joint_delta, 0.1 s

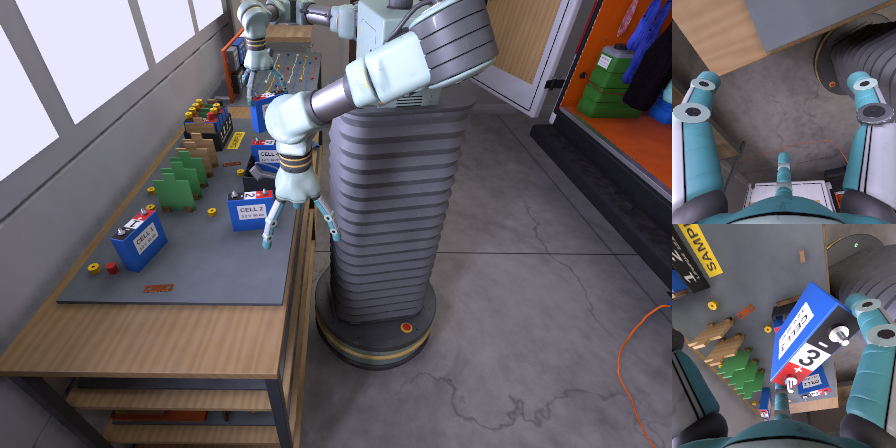R joints 90 57 -85 125 -126 116 86, 403 -264 275, 0 -1 -100, -55 84 -1, 142, tips 0 -112 126, 71 36 145, -70 35 145. L joints -24 114 2 126 -103 68 -68, 334 418 235, 0 0 -100, 0 -100 0, 142, tips 0 82 147, 71 -41 147, -71 -41 147. Torso joints 467. Base. Camera 360 1009 729, -13 -76 -64, -99 16 1

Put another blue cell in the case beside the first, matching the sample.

R512484493500522484395500i480497504m520497504 L501499498501499500500500 B500500500
